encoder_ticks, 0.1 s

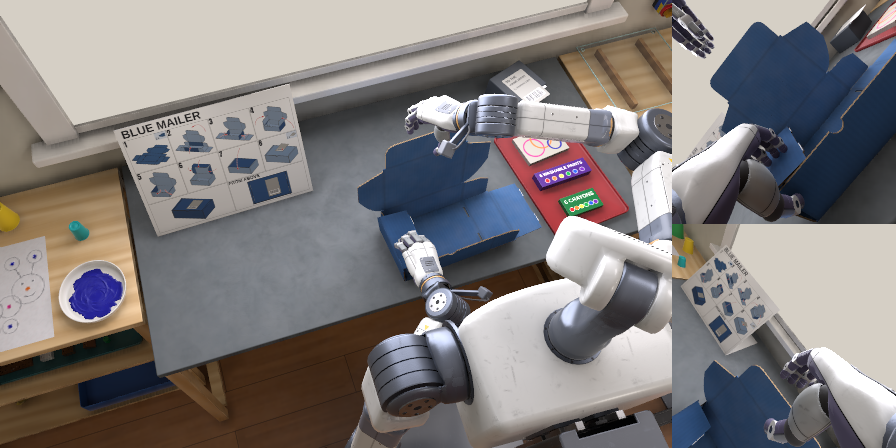R joints 83 26 -74 107 55 -76 50, 557 19 335, 10 5 -99, 86 49 11, 57, tips 15 11 124, 21 83 125, 4 83 125, -12 84 121, -28 85 109. L joints -14 12 -44 123 -49 -63 41, 402 61 74, 43 15 -89, -90 12 -41, 60, tips 15 -12 125, 21 -87 125, 4 -87 125, -13 -80 121, -28 -81 109. Torso joints 751. Base. Camera -97 369 1349, 44 -11 -89, -24 -97 0
2995,2344,1206,3263,2673,1186,2618,57,15,11,124,21,83,125,4,83,125,-12,84,121,-28,85,109,1893,2184,1547,3451,1494,1327,2517,60,15,-12,125,21,-87,125,4,-87,125,-13,-80,121,-28,-81,109,751,0,0,2048

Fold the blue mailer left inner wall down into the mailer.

2981,2288,1181,3148,2688,1208,2567,57,15,11,124,21,83,125,4,83,125,-12,84,121,-27,85,110,1911,2191,1539,3434,1513,1310,2527,57,15,-13,125,21,-85,125,4,-83,126,-13,-79,121,-28,-82,109,752,0,0,2048
